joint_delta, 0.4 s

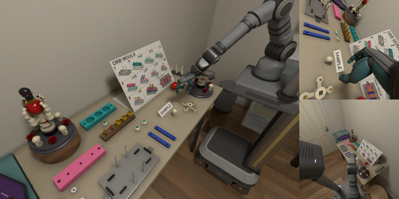R joints -60 34 -2 98 -32 15 43, 354 445 929, 0 -1 -100, 72 69 -1, 25, tips 12 13 104, 13 65 105, 5 36 62. Torso joints 579. Base. Camera 83 1041 1400, 49 -59 -64, -77 -64 0

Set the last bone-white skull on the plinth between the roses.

R691676732337494493218499t500500500m500500499 B500500500
